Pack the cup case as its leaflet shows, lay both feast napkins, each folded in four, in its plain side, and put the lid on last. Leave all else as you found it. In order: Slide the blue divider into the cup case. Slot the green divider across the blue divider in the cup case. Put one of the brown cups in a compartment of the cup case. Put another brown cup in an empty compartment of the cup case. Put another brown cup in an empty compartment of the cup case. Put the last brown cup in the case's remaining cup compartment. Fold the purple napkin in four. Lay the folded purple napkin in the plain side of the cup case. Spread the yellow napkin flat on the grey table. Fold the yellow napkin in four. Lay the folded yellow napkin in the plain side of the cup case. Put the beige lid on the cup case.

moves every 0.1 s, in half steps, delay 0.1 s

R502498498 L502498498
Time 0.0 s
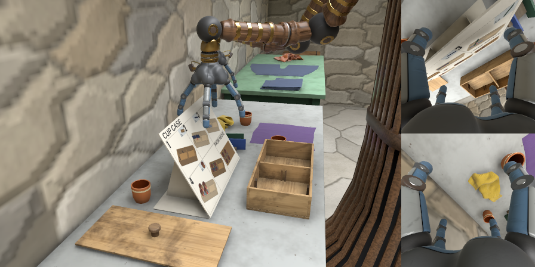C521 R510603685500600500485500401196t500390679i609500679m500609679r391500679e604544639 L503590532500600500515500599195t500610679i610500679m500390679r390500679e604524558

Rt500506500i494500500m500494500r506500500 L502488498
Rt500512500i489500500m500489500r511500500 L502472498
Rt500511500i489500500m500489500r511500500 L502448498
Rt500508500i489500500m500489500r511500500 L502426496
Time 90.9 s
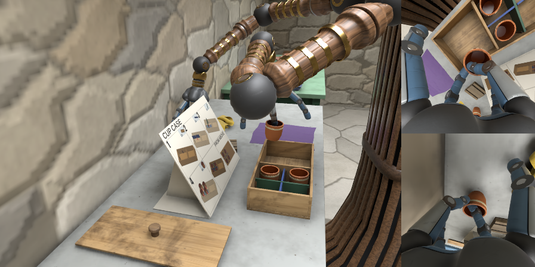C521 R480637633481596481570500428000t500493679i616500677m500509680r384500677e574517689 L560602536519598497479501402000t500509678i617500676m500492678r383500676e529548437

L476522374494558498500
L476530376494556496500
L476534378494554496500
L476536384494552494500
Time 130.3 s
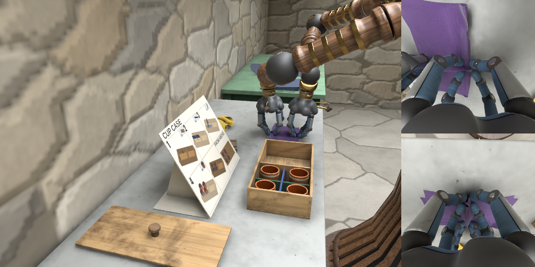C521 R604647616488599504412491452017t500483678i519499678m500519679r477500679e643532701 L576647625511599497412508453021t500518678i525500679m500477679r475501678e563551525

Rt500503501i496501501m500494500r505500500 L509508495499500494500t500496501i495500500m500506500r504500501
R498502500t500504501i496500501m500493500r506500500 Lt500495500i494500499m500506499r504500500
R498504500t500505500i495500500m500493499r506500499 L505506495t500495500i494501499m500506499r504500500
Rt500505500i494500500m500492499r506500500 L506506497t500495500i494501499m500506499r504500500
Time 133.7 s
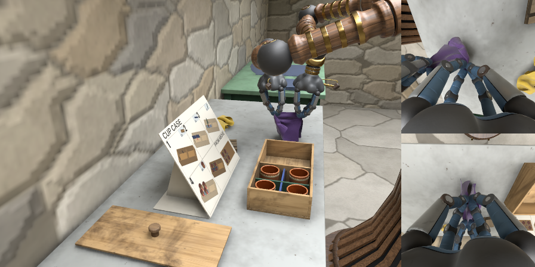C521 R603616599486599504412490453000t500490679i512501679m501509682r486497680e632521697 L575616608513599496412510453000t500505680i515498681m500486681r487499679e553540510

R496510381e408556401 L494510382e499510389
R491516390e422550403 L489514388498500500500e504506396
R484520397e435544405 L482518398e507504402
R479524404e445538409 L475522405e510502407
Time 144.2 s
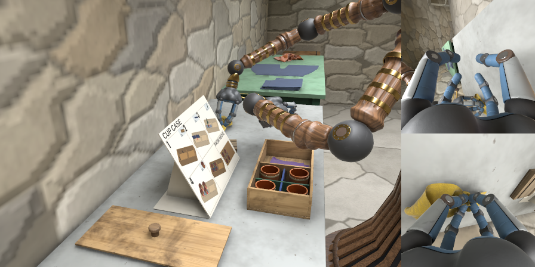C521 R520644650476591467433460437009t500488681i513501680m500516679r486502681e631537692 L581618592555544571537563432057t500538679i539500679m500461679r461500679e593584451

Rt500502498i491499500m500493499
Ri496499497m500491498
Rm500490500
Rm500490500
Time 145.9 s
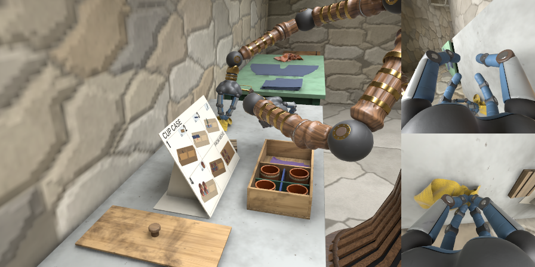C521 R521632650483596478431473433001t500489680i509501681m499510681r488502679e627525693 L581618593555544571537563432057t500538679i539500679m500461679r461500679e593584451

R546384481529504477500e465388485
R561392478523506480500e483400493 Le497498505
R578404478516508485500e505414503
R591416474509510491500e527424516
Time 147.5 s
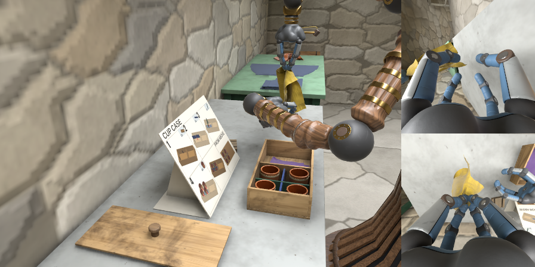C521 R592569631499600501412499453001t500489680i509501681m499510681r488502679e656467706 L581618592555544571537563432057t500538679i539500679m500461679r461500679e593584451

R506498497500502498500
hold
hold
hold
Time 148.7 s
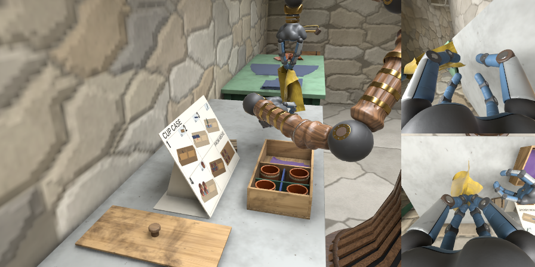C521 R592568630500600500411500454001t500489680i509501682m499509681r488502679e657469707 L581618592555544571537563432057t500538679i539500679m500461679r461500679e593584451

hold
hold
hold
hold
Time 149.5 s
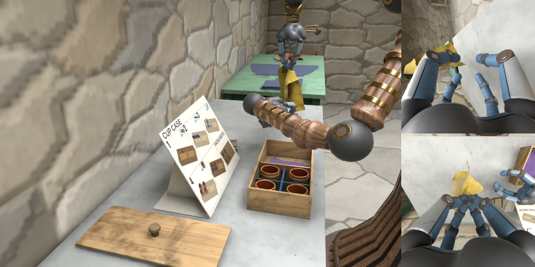C521 R592568630500600500411500454001t500489680i509501681m499509681r488502679e657469707 L581618592555544571537563432057t500538679i539500679m500461679r461500679e593584451

hold
hold
hold
hold
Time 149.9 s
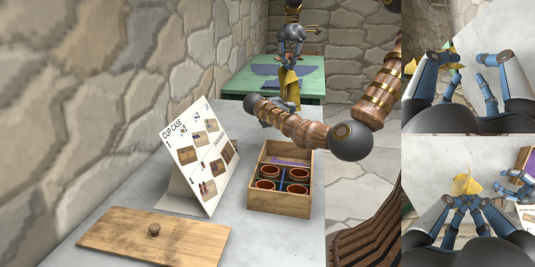C521 R592568630500600500411500454001t500489680i509501681m499509681r488502679e657469707 L581618592555544571537563432057t500538679i539500679m500461679r461500679e593584451

hold
hold
hold
hold
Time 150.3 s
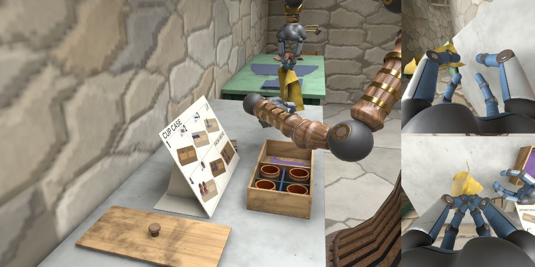C521 R592568630500600500411500454001t500489680i509501681m499509681r488502679e657469707 L581618592555544571537563432057t500538679i539500679m500461679r461500679e593584451

hold
hold
hold
hold
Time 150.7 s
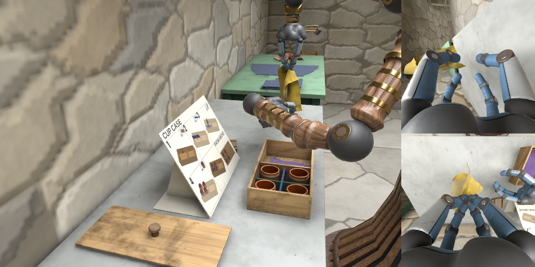C521 R592568630500600500411500454001t500489680i509501681m499509681r488502679e657469707 L581618592555544571537563432057t500538679i539500679m500461679r461500679e593584451

hold
hold
hold
hold
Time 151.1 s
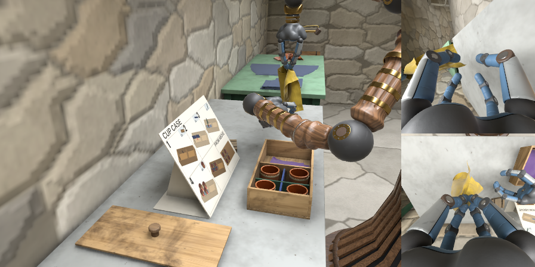C521 R592568630500600500411500454001t500489680i509501681m499509681r488502679e657469707 L581618592555544571537563432057t500538679i539500679m500461679r461500679e593584451

hold
hold
hold
hold
hold
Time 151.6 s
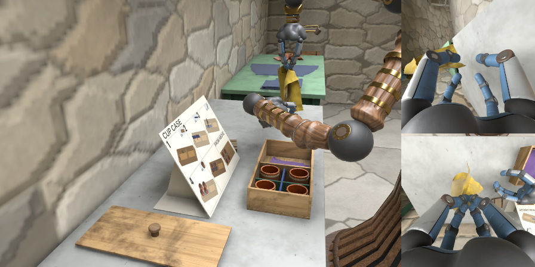C521 R592568630500600500411500454001t500489680i509501681m499509681r488502679e657469707 L581618592555544571537563432057t500538679i539500679m500461679r461500679e593584451

hold
hold
hold
R502498498500508500500 L504498499500494502500
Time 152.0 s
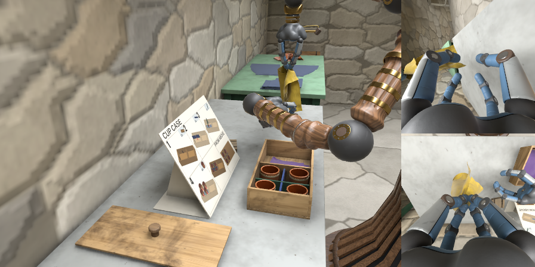C521 R592568630500600500411500454001t500489680i509501681m499509681r488502679e657469707 L581618592555544571537563432057t500538679i539500679m500461679r461500679e593584451

R502498498500520498500 L507496503498486502500
R502498498500538498500 L509492507497476505500
R502498498500554500500 L512488510497468505500
R502498498500566502500e499488496 L514486512499460504500
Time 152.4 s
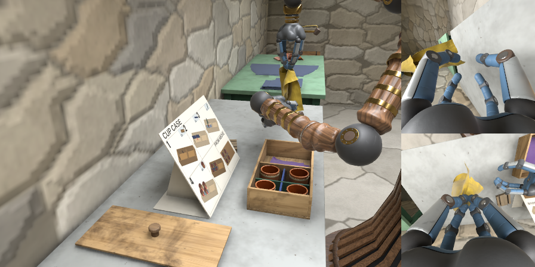C521 R592568630501600500404500473001t500489680i509501681m499509681r488502679e657469707 L582617594544547577544563436057t500538679i539500679m500461679r461500679e597586448

R504498499500572500500 L516486512501454504500
R504498499500572500500e497486494 L514486512503456504500
R502498498500572500500 L514488512506462501500
R500500498500572500500e497526509 L509492509506474501500
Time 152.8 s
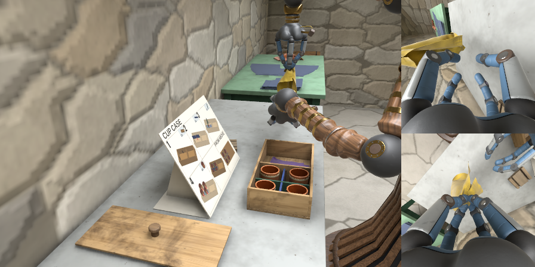C521 R593568630500600500402500520001t500489680i509501681m499509681r488502679e657466706 L583615597519547586559564451057t500538679i539500679m500461679r461500679e611591441

R500500500500572500500 L507494505504484501500
R500500500500574500500 L502498502502492500500
R502498498502572500500
R503498495502568500500 L502500498
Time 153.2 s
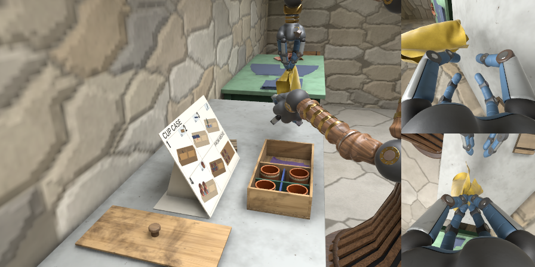C521 R592568631500600499432500574001t500489680i509501681m499509681r488502679e657469707 L584613599506544589566566463057t500538679i539500679m500461679r461500679e620594441

R502498498500560502500
R502498498500544502500
R504498499500528500500
R504498497500514500500
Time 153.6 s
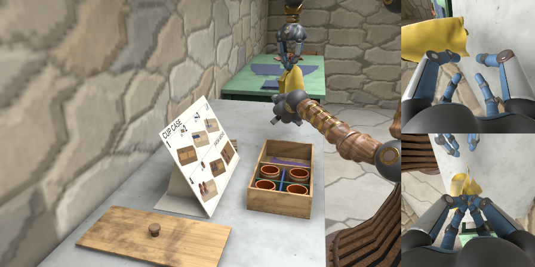C521 R592568630500600500466500594001t500489680i509501681m499509681r488502679e657467706 L584613599506544589566566463057t500538679i539500679m500461679r461500679e620594441

hold
hold
hold
hold
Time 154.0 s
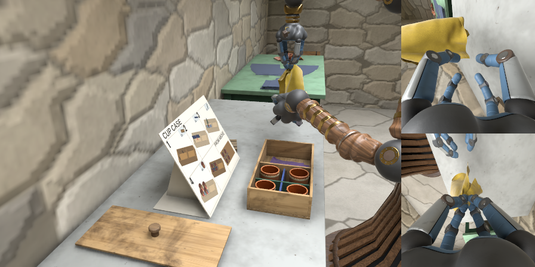C521 R592568630499600500469500595001t500489680i509501681m499509681r488502679e657467706 L584614599507544589566566463057t500538679i539500679m500461679r461500679e620594441

hold
hold
hold
hold
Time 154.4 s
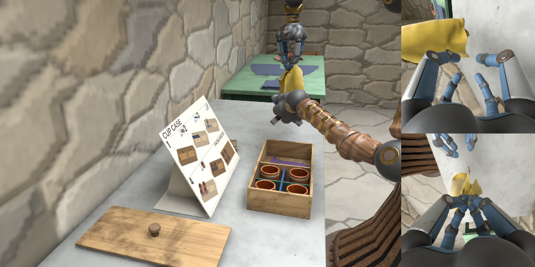C521 R593568630500600500469500595001t500489680i509501681m499509681r488502679e657467706 L584614599507544589566566463057t500538679i539500679m500461679r461500679e620594441

hold
hold
hold
hold
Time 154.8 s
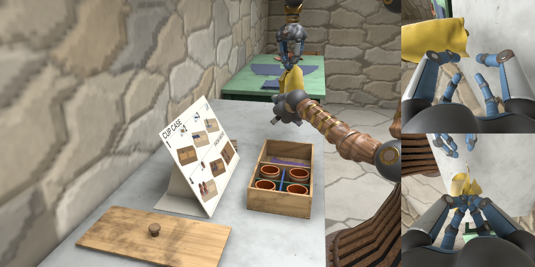C521 R592568630500600500469500595001t500489680i509501681m499509681r488502679e657467706 L584614599507544589566566463057t500538679i539500679m500461679r461500679e620594441

hold
hold
hold
hold
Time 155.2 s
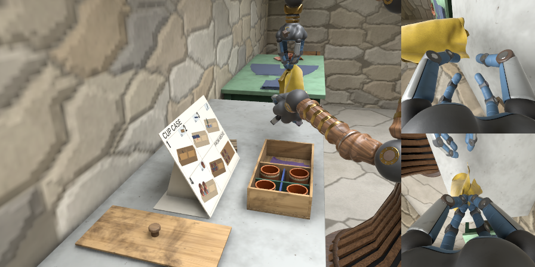C521 R592568630500600500469500595001t500489680i509501681m499509681r488502679e657467706 L584614599507544589566566463057t500538679i539500679m500461679r461500679e620594441

L502502512
L504506526
L506508538
L505510548
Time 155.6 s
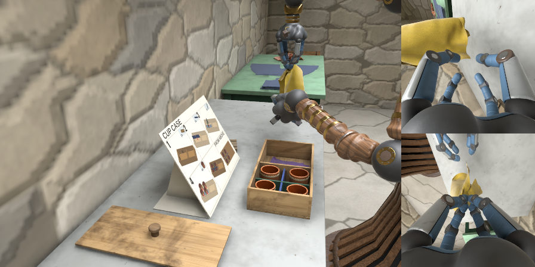C521 R593568630500600500469500595001t500489680i509501681m499509681r488502679e657467706 L584615603507544589565566463057t500538679i539500679m500461679r461500679e620596443

L506510550500500500500
L505510548t500498500i497500500m500503500r502500500
L504508540t500495500i495500500m500505500r504500500
L505506530i494500500m500505500r504500500
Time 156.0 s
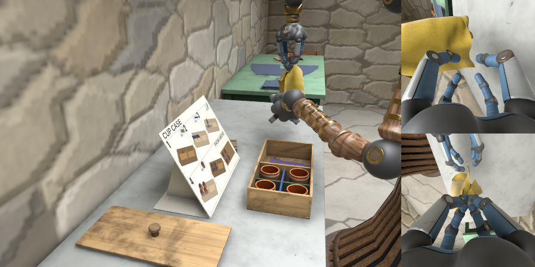C521 R592568630500600500469500595001t500489680i509501681m499509681r488502679e657467706 L585617614507544589565565462055t500537679i538500679m500462679r462500679e619600454

L502502516t500495500i494500500m500505500r505500500
Lt500496500i494500500m500505500r505500500
Lt500496500i494500500m500505500r505500500
Lt500496500i494500500m500506500r505500500
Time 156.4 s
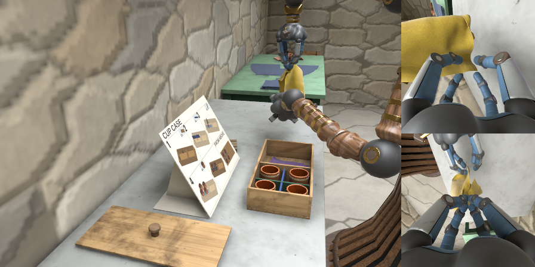C521 R593568630499600500469500595001t500489680i509501681m499509681r488502679e657467706 L585618617507544589566566462043t500531679i530500679m500468679r468500679e620602459

Lt500496500i494500500m500506500r505500500
Lt500496500i494500499m500506499r505500500
Lt500495500i494500499m500506499r505500500
Lt500495500i494500500m500505500r505500500
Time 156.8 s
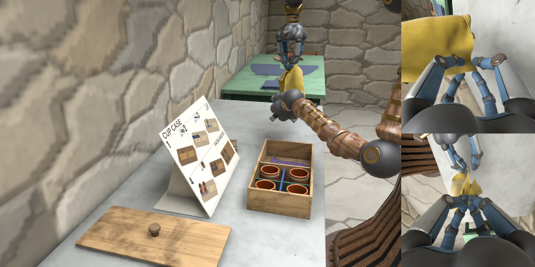C521 R593568630499600500469500595001t500489680i509501681m499509681r488502679e657467706 L585618617507544589566566463031t500526679i524500679m500475679r473500679e620602459

Lt500495500i495500500m500504500r505500500
Lt500495500i495500500m500505500r505500500
Lt500495500i494500500m500505500r505500500
Lt500495500i495500500m500505500r505500500
